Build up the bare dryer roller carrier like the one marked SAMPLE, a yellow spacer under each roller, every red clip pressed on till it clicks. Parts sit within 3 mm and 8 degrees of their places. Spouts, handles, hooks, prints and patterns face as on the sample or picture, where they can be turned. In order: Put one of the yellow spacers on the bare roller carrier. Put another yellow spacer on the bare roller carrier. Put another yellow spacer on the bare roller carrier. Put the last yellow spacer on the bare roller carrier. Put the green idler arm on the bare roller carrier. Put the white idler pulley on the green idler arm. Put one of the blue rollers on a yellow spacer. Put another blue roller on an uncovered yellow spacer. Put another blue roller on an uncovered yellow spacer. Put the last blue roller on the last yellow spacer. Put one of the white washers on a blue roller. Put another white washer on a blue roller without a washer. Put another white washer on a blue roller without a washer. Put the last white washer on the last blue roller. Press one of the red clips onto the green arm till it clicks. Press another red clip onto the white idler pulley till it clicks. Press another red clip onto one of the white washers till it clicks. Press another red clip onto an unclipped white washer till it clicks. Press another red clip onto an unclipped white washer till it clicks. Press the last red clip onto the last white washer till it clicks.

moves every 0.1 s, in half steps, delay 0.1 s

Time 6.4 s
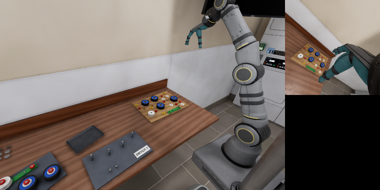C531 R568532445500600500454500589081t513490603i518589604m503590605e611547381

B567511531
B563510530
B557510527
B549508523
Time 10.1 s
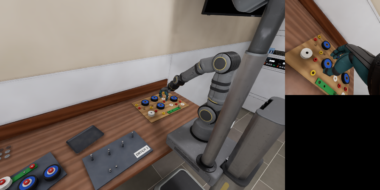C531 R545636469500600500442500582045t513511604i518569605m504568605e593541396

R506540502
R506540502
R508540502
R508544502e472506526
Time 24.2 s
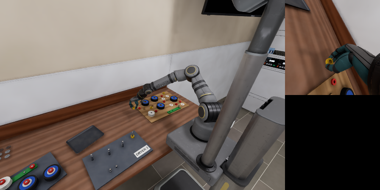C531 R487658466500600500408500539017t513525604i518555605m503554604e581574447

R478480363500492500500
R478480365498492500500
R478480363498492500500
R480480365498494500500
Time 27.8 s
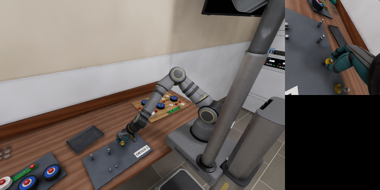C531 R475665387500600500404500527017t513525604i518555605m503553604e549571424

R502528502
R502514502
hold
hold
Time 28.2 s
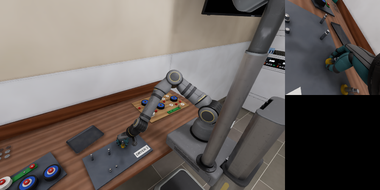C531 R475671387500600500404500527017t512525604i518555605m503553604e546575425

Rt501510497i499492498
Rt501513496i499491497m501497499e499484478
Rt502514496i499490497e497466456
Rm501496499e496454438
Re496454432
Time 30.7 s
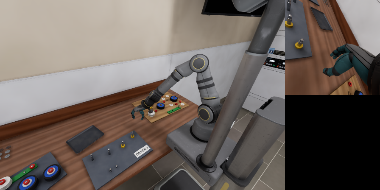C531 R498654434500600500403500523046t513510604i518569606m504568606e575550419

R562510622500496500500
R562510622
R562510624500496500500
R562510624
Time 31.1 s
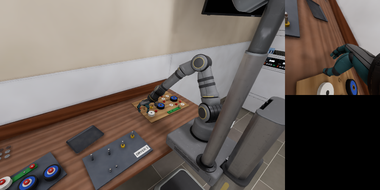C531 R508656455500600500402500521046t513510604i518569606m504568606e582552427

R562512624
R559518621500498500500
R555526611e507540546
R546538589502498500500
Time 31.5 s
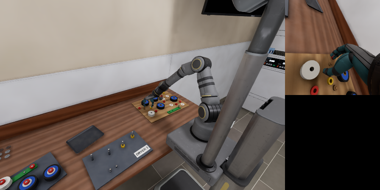C531 R518658476500600500402500519046t513510604i518569606m504568606e585557434

R534546564
R520550537
R509544519
R502528506500500500500
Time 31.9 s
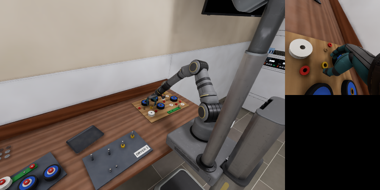C531 R524665489500600500402500518046t513510604i518569606m504568606e585565442

hold
hold
hold
hold
hold
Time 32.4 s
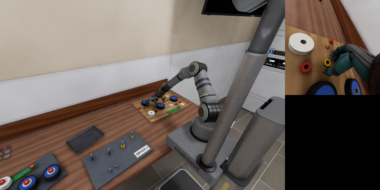C531 R524669489500600500402500518046t513510604i518569606m504568606e586567444

R498500500
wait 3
R502508498t500504501i500497500m500496500
R502516496t500510501i500491500m500491500
R502516496t500512501i500488500m500487500
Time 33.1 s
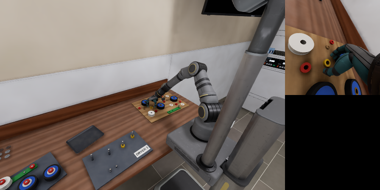C531 R524669489500600500402500518044t513511604i518568606m504568606e586568444

Rt500512500i500487500m500487500
Rt500503499i500496499m500498499
Rt500507498i500493498m500497499
Rt501511497i500491498m500496499
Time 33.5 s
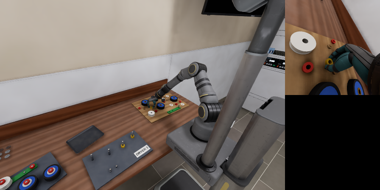C531 R524671489500600500402500518020t513523605i518556606m504555606e586569445

R500500500i500491498m500495499
Rt501507499i500494499m500498500
R500498500
R500486498t501507498
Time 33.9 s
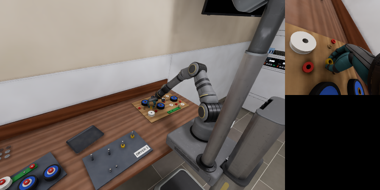C531 R524671489500600500402500518017t513524604i518554605m504553605e586569445

R496470492m500499499
R484454471i499494498
R469446448
R451452419
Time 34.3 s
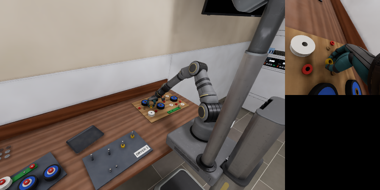C531 R523668487500600500402500518017t513524604i518555606m504553605e586566443

R440462399
R433474388t501509498i500493498m500498500
R431478382t501510498
R431482382i499492498m500498499
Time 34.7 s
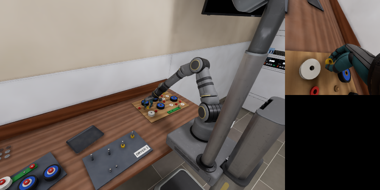C531 R514661472500600500402500519017t513524604i518554605m503553605e583558435

R431482382t502510497m500497499
R431484382
R429482382
R429484382
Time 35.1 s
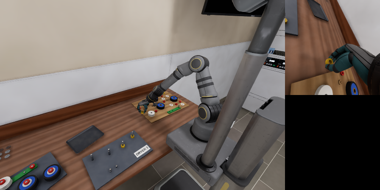C531 R503658452500600500402500518017t513525604i517555605m503553605e578554428

R429482382
R431482382
R431482382
R431482384
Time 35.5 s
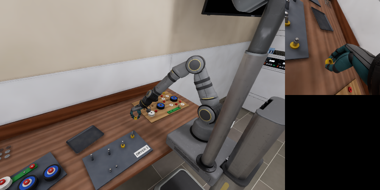C531 R491655432500600500402500518017t513524604i517555605m503553605e569551416

R431482384
R429480382500498502500
R429480382
R429480380
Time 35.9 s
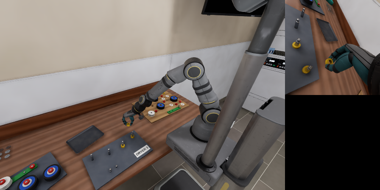C531 R480653412501600499402501519017t513524604i517555605m503553605e560550396

R429480380
R429480380
R431484382
R439496392t500510498
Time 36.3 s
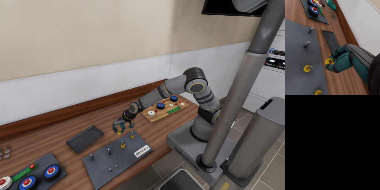C531 R468650392501600500402501518017t513524604i517555605m503553605e555556375

R448510407
R462524434
R475532459
R489534481
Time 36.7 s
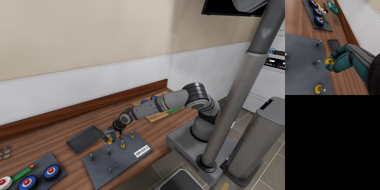C531 R458651375501600500402500518017t512524604i517554605m503553605e552566361

R496530494
hold
R500508502
hold
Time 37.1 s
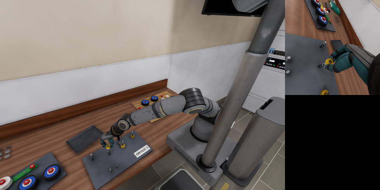C531 R457656373500600500402500518017t512524604i517554605m503553605e550569360

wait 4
R500498504
hold
hold
hold
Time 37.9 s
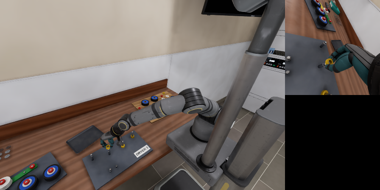C531 R457656373500600500402500518017t512524604i517554605m503553605e550569360

R504502502
R504506502
R504514502
R502522504
R502528504t502510497
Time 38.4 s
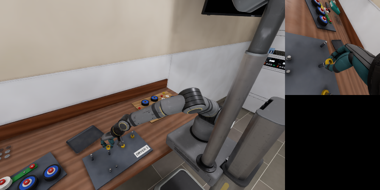C531 R457657373500600500402500518017t512524604i517554605m503553605e550569360

R502532504
R502540502
R500548502
R500550502
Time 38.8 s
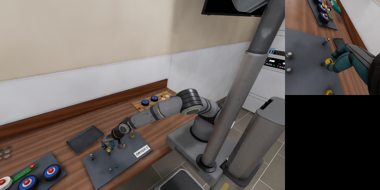C531 R457662373500600500402500518017t513524604i517554605m503553605e548571361

R500544502
R500528502
hold
hold
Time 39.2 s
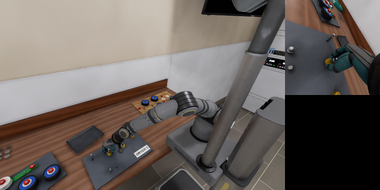C531 R457670373500600500402500518016t513524604i517554605m503552605e545575362

R502500502
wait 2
R500498502t501505499i500496499m500499500
R500494502t500499500i500499500m500499500
R500478502i500501500m500501500
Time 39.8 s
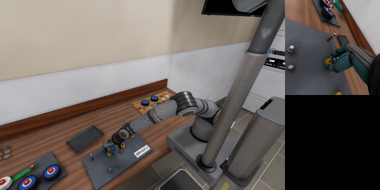C531 R457671373500600500402500518017t513524604i517555605m503552605e545575363

R502456502t500499500i500502500m500502500
R502430502t500498500i500503500m500503500
R504410508t500497500i500503500m500503500
R516412527500504500500t500492500i500508500m500509500
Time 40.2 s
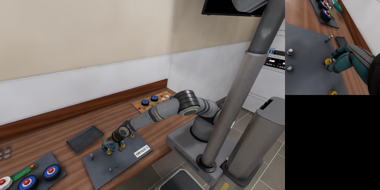C531 R457665373500600500402500518021t513522604i517557606m503554605e547572362

R531426554500506500500t500488500i500511500m500513500e537450512
R551452587500510500500t500490500
R563474608500514500500t500494500m500507500
R572492624500518500500
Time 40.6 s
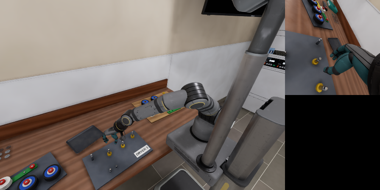C531 R461652380500600500402500521042t513512605i517567606m503566605e553564364

R574502628500520498500
R576506628500522498500
R576506628500524498500
R576506628500524500500
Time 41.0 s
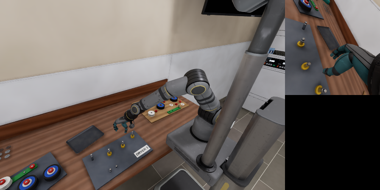C531 R473651401500600500405500531046t513510604i517569606m503569605e557555376

R576506628500526500500
R574506628500526500500
R574506628500528500500
R576506628500528500500
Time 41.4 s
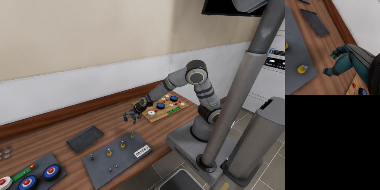C531 R485652422500600500411500545046t513510604i517569606m503569605e561550389

R576506628500530500500
R576506628500530498500
R576506628500532498500
R576506628500532500500
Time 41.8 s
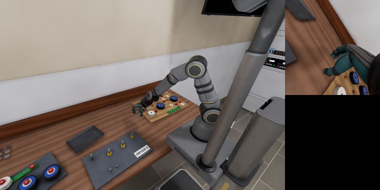C531 R497653443500600500419500559046t513510604i517569606m503569605e565548402

R576506628500532500500
R576506628502532500500
R576506628502532500500
R576506628502532500500
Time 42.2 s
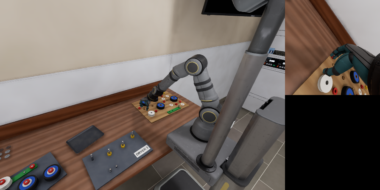C531 R510654465500600500432500573046t513510604i517569606m503569605e567549411

R576506628500532500500
R576506626500530500500
R574506626500530500500
R574506626500530500500
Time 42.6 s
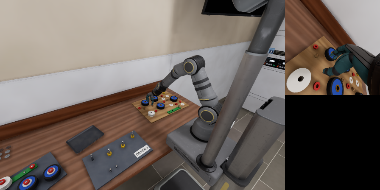C531 R522656486500600500446500584046t513510604i517569606m503569605e568553419

R574504626500530500500e481542545
R574504626502528500500e481546547
R574504626502526500500
R574504626502524500500
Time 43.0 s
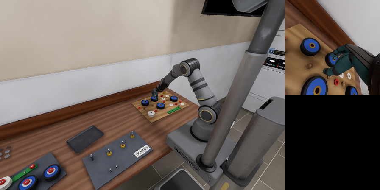C531 R534657508500600499462501592046t513510604i517569606m503569605e566559428

R576506626502524500500
R574506626502524500500
R574506626502522500500
R572510624502520500500
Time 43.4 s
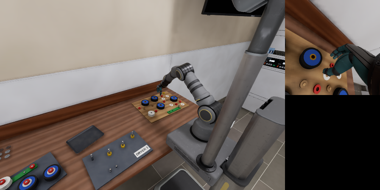C531 R546658529500600500475500597046t513510605i517569606m503569605e564570438

R569518618502516500500
R558532599502512500500
R545544575500508500500
R527550544
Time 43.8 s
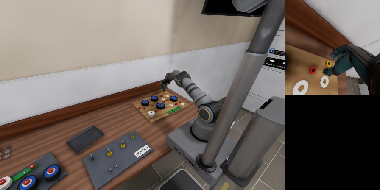C531 R558660549500600500485500599046t513510605i517569606m503569605e569588449

R513548523
R504532508502502500500
hold
hold
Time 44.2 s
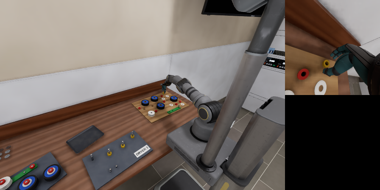C531 R561668555500600499487501599046t513510605i517569606m503569605e574601454

hold
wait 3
R498500498
hold
hold
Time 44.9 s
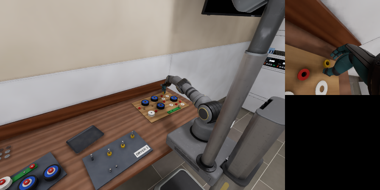C531 R561669555500600500488500599046t513510604i517569606m503569605e573601454

hold
hold
R502508498t500506500i500495500m500494500
R502516496t500512500i500489500m500489500
R502518496t500512500i500488500m500488500
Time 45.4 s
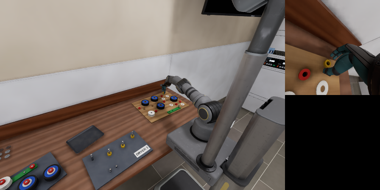C531 R561670554500600500488500599041t513512605i517566606m503566605e573601454

Rt500511500i500488500m500489500
Rt500504500m500495500
Rt500504500m500496500
Rt500501499i500497499m500499500
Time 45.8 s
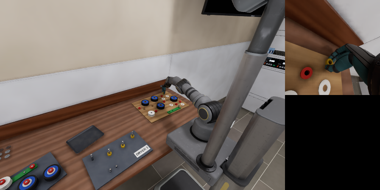C531 R561672554500600500488500599020t513522605i518554606m503554605e573601454

Rt501506498i500495498m500499499
R500498500t501510497i500492497m500498498
R500496500t501511497
R498482498m501496499
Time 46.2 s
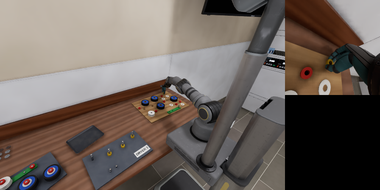C531 R561672554500600500488500599015t513525604i518551605m503554605e573601454

R495468490500498500500i500497500m501494499
R480454469500496500500i500500501m501492498
R462448442500492500500t500502500i500499500m500498500
R441454413500488500500t500503500i500498499m500499500
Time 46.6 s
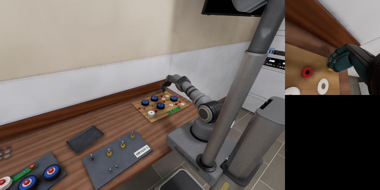C531 R559666552500600500487500599003t514533602i518547604m504549604e571596452

R427468392500486500500t499494503i500505501m500504502e456388435
R427482390498484500500e466406436
R449492423498488500500e479442455
R476496461
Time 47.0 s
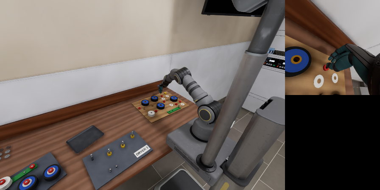C531 R548661535500600501479499598011t513528604i518551605m504552605e564577443

hold
hold
hold
R513498513500504500500t500495500i500504500m500504500
R528498530500510500500t500490500i500510500m500510500
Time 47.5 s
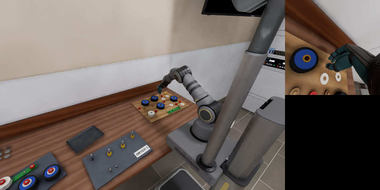C531 R546661532500600500477500597013t513527605i518552605m504552605e563574440

R547496553500522500500t500485500i500515500m500514500
R560496568500532500500t500487500i500513500m500513500
R569498578500538500500
R569506580500540500500
